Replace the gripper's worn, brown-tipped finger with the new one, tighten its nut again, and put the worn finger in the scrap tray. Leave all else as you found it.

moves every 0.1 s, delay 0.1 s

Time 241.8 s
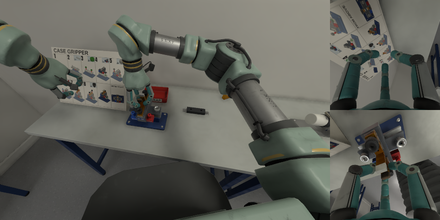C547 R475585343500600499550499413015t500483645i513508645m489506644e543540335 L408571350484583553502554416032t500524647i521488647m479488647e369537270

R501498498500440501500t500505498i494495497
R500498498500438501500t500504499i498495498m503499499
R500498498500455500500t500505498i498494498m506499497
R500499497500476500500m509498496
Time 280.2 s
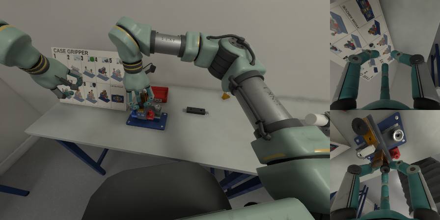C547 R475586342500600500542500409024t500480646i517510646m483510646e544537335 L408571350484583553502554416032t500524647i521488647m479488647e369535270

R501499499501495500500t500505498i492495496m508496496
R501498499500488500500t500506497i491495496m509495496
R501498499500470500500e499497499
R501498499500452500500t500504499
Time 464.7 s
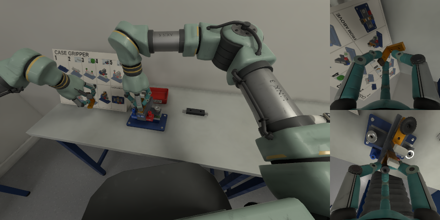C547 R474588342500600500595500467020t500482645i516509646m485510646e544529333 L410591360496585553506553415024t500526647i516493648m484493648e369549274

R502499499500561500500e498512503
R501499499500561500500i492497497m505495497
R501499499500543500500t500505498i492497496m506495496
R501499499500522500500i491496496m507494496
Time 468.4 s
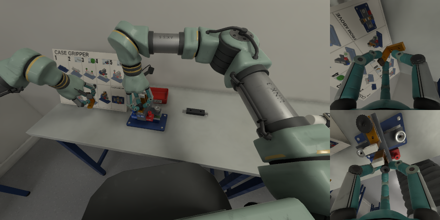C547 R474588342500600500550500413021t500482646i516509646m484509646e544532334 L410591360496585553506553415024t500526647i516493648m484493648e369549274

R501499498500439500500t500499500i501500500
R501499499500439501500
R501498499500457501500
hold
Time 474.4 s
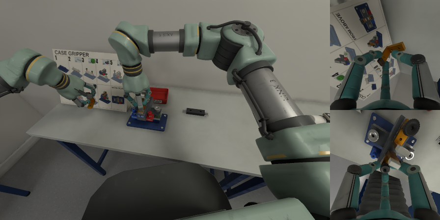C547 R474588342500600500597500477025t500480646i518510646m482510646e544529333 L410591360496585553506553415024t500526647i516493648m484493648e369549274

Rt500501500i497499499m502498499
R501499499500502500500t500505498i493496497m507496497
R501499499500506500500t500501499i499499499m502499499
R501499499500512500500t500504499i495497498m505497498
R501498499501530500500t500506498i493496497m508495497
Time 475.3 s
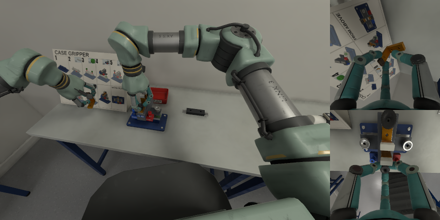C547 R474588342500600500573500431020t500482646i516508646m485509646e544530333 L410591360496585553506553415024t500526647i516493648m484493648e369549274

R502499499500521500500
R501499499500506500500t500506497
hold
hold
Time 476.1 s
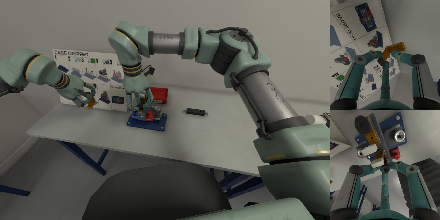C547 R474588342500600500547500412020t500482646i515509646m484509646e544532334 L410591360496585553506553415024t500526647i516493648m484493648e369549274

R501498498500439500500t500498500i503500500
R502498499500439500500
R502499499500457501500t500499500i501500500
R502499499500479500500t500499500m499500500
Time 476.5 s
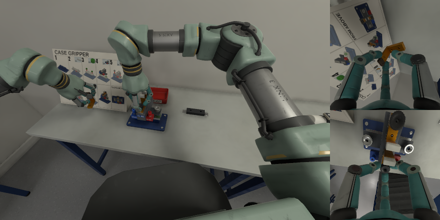C547 R474588342500600500591500459024t500480646i518510646m483510646e544529333 L410591360497585553506553415024t500526647i516493648m484493648e369549274

Rt500499500
R501498499500499500500i501501500m499500500
Rt500499501
hold
Rt500503501i497499501m503498501
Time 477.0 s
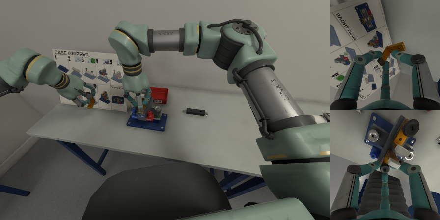C547 R474588342500600500597500477027t500479646i519511646m482510646e544528333 L410591360497585553506553415024t500526647i516493648m484493648e369549274

R501499498500501500500t500503499i497499499m503498499
R501500498500503500500t500506497i493496497m508496497
R501500498500506500500t500502499i499499499m502499499
R501499499501512500500t500504499i496497499m504497499
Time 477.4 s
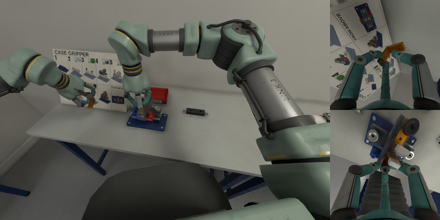C547 R474588342500600500597500475021t500482646i516510645m484509646e544528333 L410591360496585553506553415024t500526647i516493648m484493648e369549274

R501498499501529500500t500507498i493496497m507495497
R501499499500548500500i492496497e499511503
R502499499500561501500m507495496
R502499499500561501500i492496496
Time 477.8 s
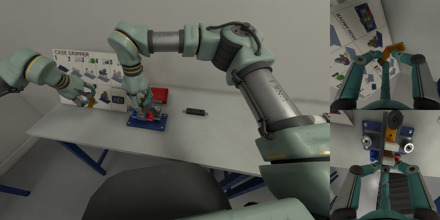C547 R474588342500600500579500439019t500483646i516509646m485509646e544529333 L410591360497585553506553415024t500526647i516493648m484493648e369549274

R502499499500543500500i491496496m507494496
Rt500507497
R501499499500506500500i491497496
hold
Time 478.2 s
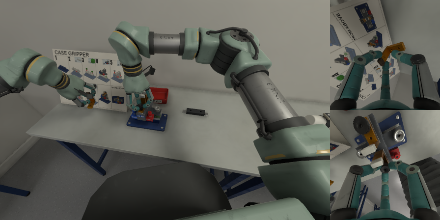C547 R474588342500600500542500409019t500483646i516508646m485509646e544532334 L410591360497585553506553415024t500526647i516493648m484493648e369549274

hold
R502498499500495500500t500505498i494497497m506495497
R501498499500487500500t500502499i498499499m502498499
R501498499500469500500t500499500i501500500m499501500
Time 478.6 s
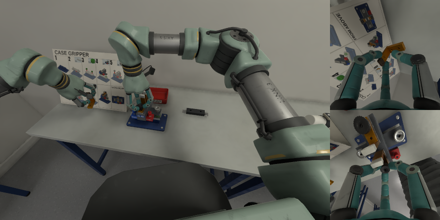C547 R474588342500600500545500410019t500482646i515509646m485509646e544532334 L410591360496585553506553415024t500526647i516493648m484493648e369549274

R501499499500451500500t500498500i502501500m499502500
R502499499500439500500t500498500m499501500
R502499499500439500500i501500500
R501498499500457500500
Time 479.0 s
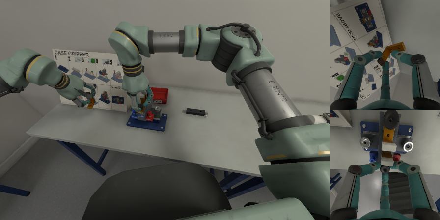C547 R474588342500600500582500442023t500480646i517510646m483510646e544530333 L410591360496585553506553415024t500526647i516493648m484493648e369549274

R501499498500478500500
R501498499
hold
hold
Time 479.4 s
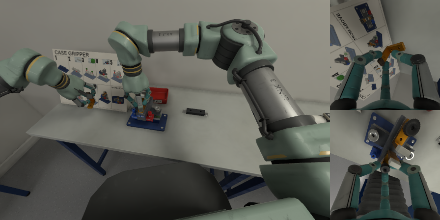C547 R474588342500600500597500477024t500480646i517510646m483510646e544528333 L410591360496585553506553415024t500526647i516493648m484493648e369549274

R501499499500502501500t500503500i498499501m502499500
R501499499500503501500t500502499i498499499m503498499
R501499499500506500500t500505498i494496497m507496497
R502499499500512500500
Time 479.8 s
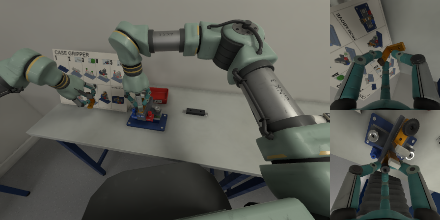C547 R474588342500600500597500475022t500481646i517510646m484510646e544528333 L410591360496585553506553415024t500526647i516493648m484493648e369549274

R501499499500529500500i495497498e498508502
R501499499501548500500t500504499
R501499499501561500500i495499499m505496498
R502499499500561500500i494498498m505495498
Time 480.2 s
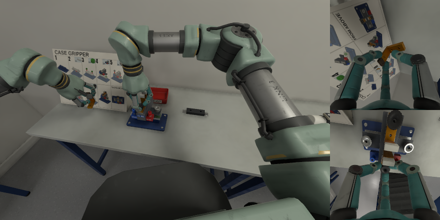C547 R474588342500600500579500439021t500482646i516508646m485510646e544530333 L410591360496585553506553415024t500526647i516493648m484493648e369549274

R502499499500543500500t500505498i493498497m506494497
R502499499500522500500t500506497i492497496m507494496
Rt500505497i494498497
Rt500505498
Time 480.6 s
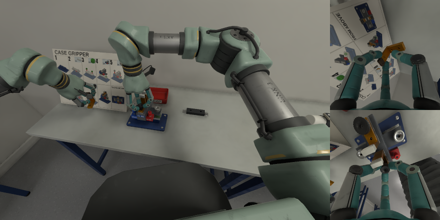C547 R474588342500600500541500409020t500482646i516509645m484509646e544532334 L410591360497585553506553415024t500526647i516493648m484493648e369549274

Rt500504499i496499499m505496498
R501499499500499500500t500503499i497499499m504497498
R501498499500494500500t500501499i499500499m501499499
R501499499500487500500t500499500i501500500m499500500
R501498499500469500500t500498500i501501500m499501500
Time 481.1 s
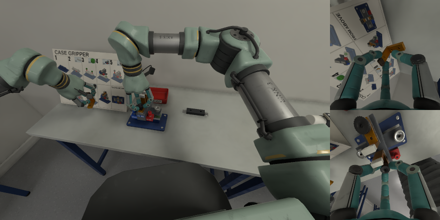C547 R474588342500600500545500411021t500482646i516509646m484509646e544532334 L410591360496585553506553415024t500526647i516493648m484493648e369549274

R501499499500451500500t500499500i501500500
R502498499500439500500
R502499499500439500500e499496499
R502498499500457500500
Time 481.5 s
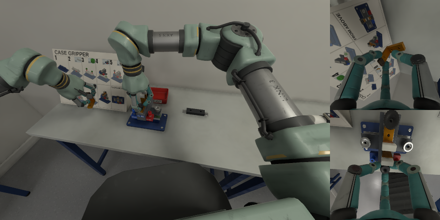C547 R474588342500600500587500451024t500480646i517510646m483510646e544529333 L410591360497585553506553415024t500526647i516493648m484493648e369549274

R501499499
R501499499500494501500
hold
hold
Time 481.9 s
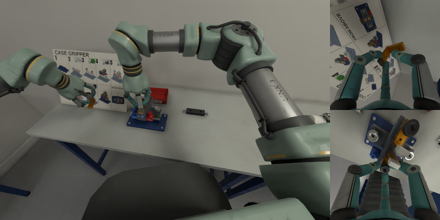C547 R474588342500600500597500477024t500480646i517510646m483510646e544529333 L410591360496585553506553415024t500526647i516493648m484493648e369549274

R501499499500501500500t500502501i498499501m502498500
R501499499500503500500t500501500i498499500m503498499
R501499498500506500500t500503499i496498499m505497498
R501499499500512500500i497499498m504498498
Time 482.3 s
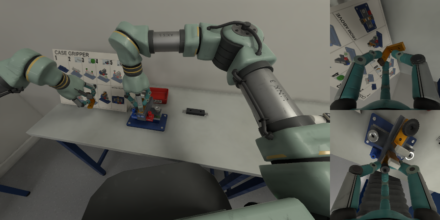C547 R474588342500600500597500475022t500481646i516509646m484510646e544529333 L410591360496585553506553415024t500526647i516493648m484493648e369549274

R502499499500529500500t500504499i496498498m505497498
R501499499500548500500t500504499i495498498m505496498
R501499499500561500500i494497498m506494498
R501499499500561500500t500505498m506494497
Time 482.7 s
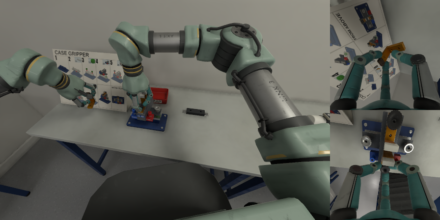C547 R474589342500600500579500439020t500482646i516508646m485510646e544530333 L410591360496585553506553415024t500526647i516493648m484493648e369549274

R502498499500543500500i492497497m507494497
R502499499500522500500t500506497i491497496m507493496
Rt500504498i494499497m505494497
Ri494499498
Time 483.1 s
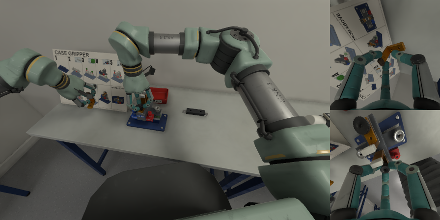C547 R474589342500600500542500409019t500483646i515508646m485510646e544532334 L410591360497585553506553415024t500526647i516493648m484493648e369549274

hold
R501499499500499500500t500503499i496499499m504496498
R501498499500495500500t500501499i499500499m501499499
R501498499501487500500t500499500i501500500m499501500
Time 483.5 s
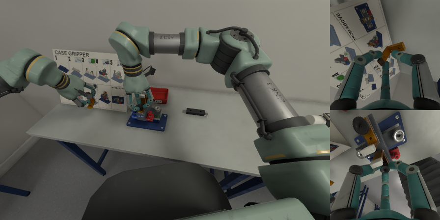C547 R474589342500600500542500409020t500482646i516508646m485509646e544532334 L410591360496585553506553415024t500526647i516493648m484493648e369549274

R501498499501469500500t500498500i502501500m498501500
R501499499500451500500t500498500
R501499499500439500500e497497499
R501499499500439500500
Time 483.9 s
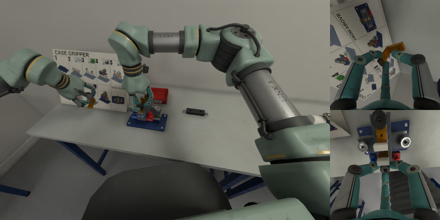C547 R474588342500600500575500434024t500480646i517509646m483510646e544530333 L410591360496585553506553415024t500526647i516493648m484493648e369549274

R501499499500457500500m499501500
R502498499500478500500i501501500
hold
Rt500499500m499500500
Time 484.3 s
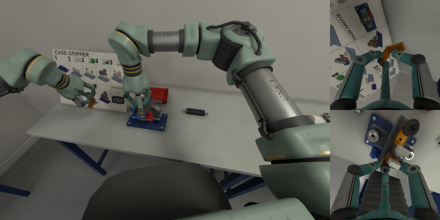C547 R474588342500600500597500477025t500480646i518510646m482511646e544529333 L410591360497585553506553415024t500526647i516493648m484493648e369549274

R501499499
Rt500503501i497499501m503498500
R501499499500502500500t500502500i498499499m503498499
R501499499500503500500t500505498i493496497m507495497
R501499499500506500500t500506497i492495496m509494496
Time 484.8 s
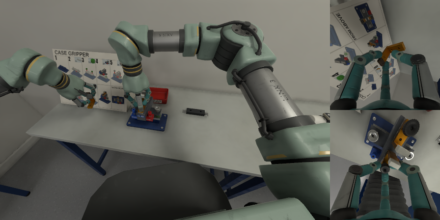C547 R474588342500600500597500476023t500481646i516510646m484510646e544529333 L410591360496585553506553415024t500526647i516493648m484493648e369549274

R501499499500512501500t500504499i496497499m505497498
R501499499500529501500i495498499m505496498
R501499499500548500500t500504499i494498498m506495498
R501499499500561500500
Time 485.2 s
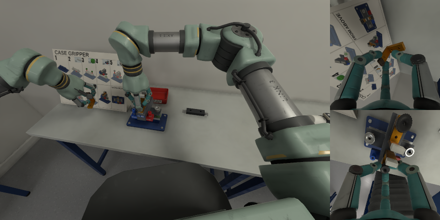C547 R474588342500600500589500455020t500482646i516508646m485510646e544530333 L410591360496585553506553415024t500526647i516493648m484493648e369549274

R501499499500561500500m505495497
R501499499500543500500i493498497m506494497
R501499499500522500500t500505498i491498497m506493496
R501499499m506492496
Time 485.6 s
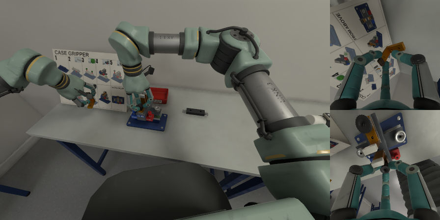C547 R474588342500600500544500410020t500482646i516508646m486511646e544532334 L410591360496585553506553415024t500526647i516493648m484493648e369549274

Rt500506497i490498496
Rm506491496
Rt500504498i492499497m505493497
Rt500501500i498500499m502498499
Rt500499500i501500500m500501500
Rt500498500i502501500m498501500
Rt500497500i503502500m497501500
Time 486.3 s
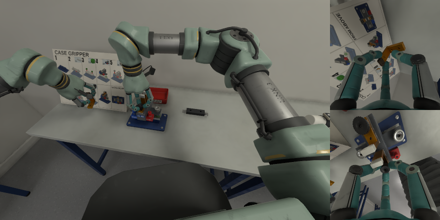C547 R474588342500600500541500409022t500481646i517508646m485511646e544532334 L410591360497585553506553415024t500526647i516493648m484493648e369549274

Rt500496500i503502500m496501500
Rt500497500
Rt500498500i502502500m497501500
R502498499500499500500t500499500m498500500
R502498499500496500500m498500500
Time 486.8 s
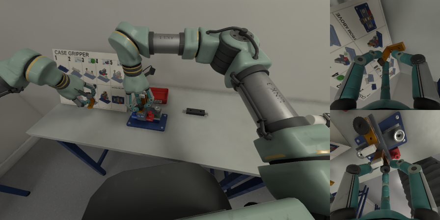C547 R474588342500600500541500409029t500477646i520510646m481512646e544532334 L410591360496585553506553415024t500526647i516493648m484493648e369549274

R502498499500490500500t500499500i500501500
R501499499500473500500
R501499499500457500500
R501499499501445500500
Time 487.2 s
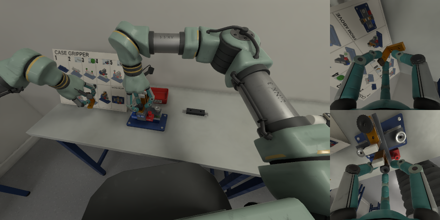C547 R474588342500600500553500415031t500477646i521511646m480512646e544531334 L410591360496585553506553415024t500526647i516493648m484493648e369549274

R501498499501445500500
R501498499500461501500
hold
hold
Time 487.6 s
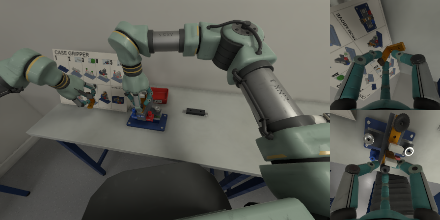C547 R474588342500600500593500463032t500476646i520511646m480512646e544528333 L410591360496585553506553415024t500526647i516493648m484493648e369549274

R502499499500500500500
hold
Rt500503500i497499500m503498500
Rt500508500i494497500m506496500
Rt500504499i495497498m506496498
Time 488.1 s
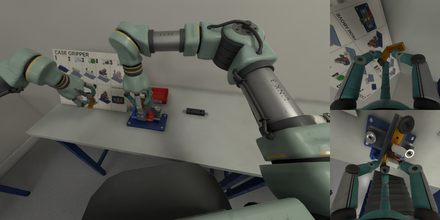C547 R474588342500600500594500467031t500477646i520511646m480512646e545528333 L410591360496585553506553415024t500526647i516493648m484493648e369549274

Rt500501500i499499500m502498500
Ri497498500
Rt500505498i495497498m506496497
R501499499t500512495i487492493m515491492
Rt500510496i489494494m513492493
Rt500511496i487493493m514492493
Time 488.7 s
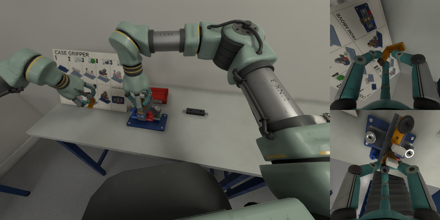C547 R474588342500600500594500467019t500482645i515508645m485509646e544528333 L410591360496585553506553415024t500526647i516493648m484493648e369549274

Rt500511495i487493493m514491492
R501498499500501500500
R501499499500509500500
R501499499500519500500
R501499499501526500500e498508502
R501498499501528500500
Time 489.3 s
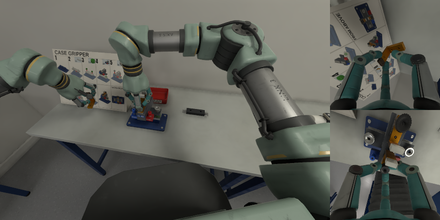C547 R474588342500600500590500457019t500483645i515508645m485510646e544529333 L410591360496585553506553415024t500526647i516493648m484493648e369549274

R501499499500528500500
R501499499500528500500i485495492m512488492
R502499499500528500500
R502499499500526500500t500512495i482495491m513486491
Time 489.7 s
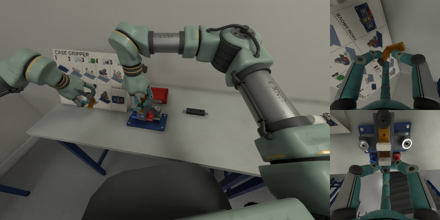C547 R474588342500600500570500429018t500483645i516506645m487511645e544531334 L410591360497585553506553415024t500526647i516493648m484493648e369549274

R502499499500518500500t500514493i480494489m515485489
Rt500515492i478493488m517483488
Ri477494488
hold
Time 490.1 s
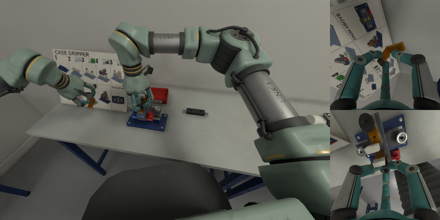C547 R474588342500600500551500414018t500483645i515506645m487511645e544532334 L410591360497585553506553415024t500526647i516493648m484493648e369549274

hold
Rt500508497i488497495m509491495
Rt500501500i500499500m501500500
Rt500498500i501501500m499501500
R501499499t500497500i502501500m498501500
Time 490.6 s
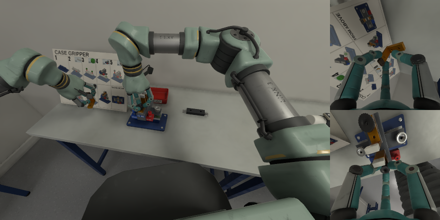C547 R474588342500600500551500414019t500483646i516506645m487511646e545532334 L410591360497585553506553415024t500526647i516493648m484493648e369549274

Ri502502499m498501499
hold
Ri501501500m499500500
Rm498500500
Rt500498500i501502501m497500501
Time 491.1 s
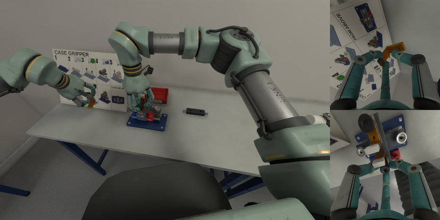C547 R474588342500600500551500414025t500480646i519508645m484513645e544532334 L410591360497585553506553415024t500526647i516493648m484493648e369549274

Rt500497501i501503501m496499501
R501493499i502503501 L502492499
R501484499 L502482499
R502473499t500499500 L504466501500501500500
R504466499502501501500m499500500 L508452503
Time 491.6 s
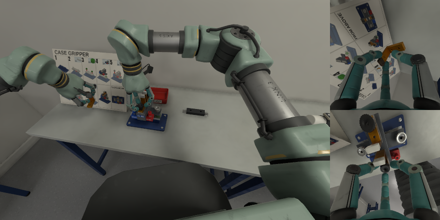C547 R474587342500600500551500414030t500477647i520511646m480512646e544530333 L411589360497585553506553415024t500526647i516493648m484493648e369548274

R514466503504500501500t500499500 L515442507499502500500
R532472510508500502500 L522439511499502501500
R549485517512500502500 L530442516499502501500
R559499520516500503500 L538448521500502501500
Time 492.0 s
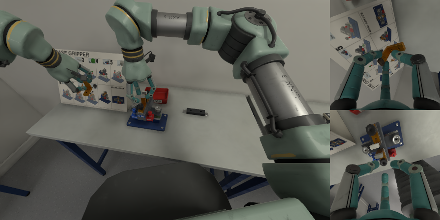C547 R478576344499600505551504414031t500476646i521511646m480512646e549523332 L415571362498585552505552415024t500526647i516493648m484493648e374537279

R562511521518500503500 L545456525
R561519520519500504500 L549465528500502501500
R559523520519500504500e566524492 L552475530
R558525520519500504500e563529489 L555484531500502500500
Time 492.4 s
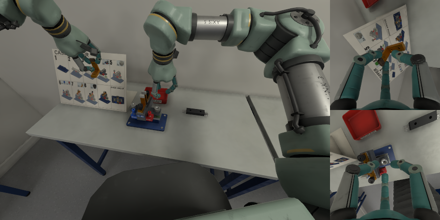C547 R499578353495597526550525417032t500476647i521511646m479512646e572524330 L428554371498586552502552414024t500526647i516493648m484493648e386525290

R557526519518500503500 L556493532500502500500
R555527518516500502500 L557501532
R547525515513500502500 L556510532500502501500e557508532
R536519512509500501500 L554517531
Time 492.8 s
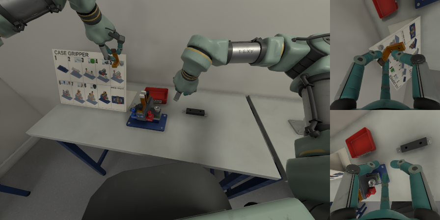C547 R519587361490588546549545425032t500476647i521511646m479512646e594534325 L448551383499586551500551414024t500526647i516493648m484493648e405521302

R523512508505500501500 L551526530500502500500
L547532528501502500500
L542539525501502500500
L538544522501502500500
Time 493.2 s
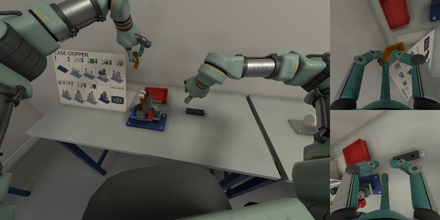C547 R529593365489584553548552429032t500476647i521511646m479512646e604540320 L467560395500587550498550413024t500526647i516493648m484493648e424526312

L533550518500502500500
L528555515500502500500
L522557511500502500500
L515558508e519542507
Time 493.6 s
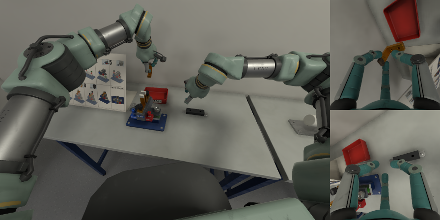C547 R529593365489584553548552429032t500476647i521511646m479512646e604540320 L480577403500587550496550413024t500526647i516493648m484493648e438537317

L508551504500502500500e511537504
L503541501e506528502
L501525499e504514500
Le504507500
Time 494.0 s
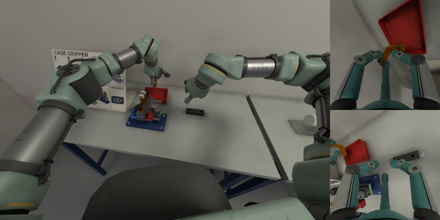C547 R529593365489584553548552429032t500476647i521511646m479512646e604540320 L484597406501587549494549413024t500526647i516493648m484493648e442550319

hold
R500497499
hold
hold
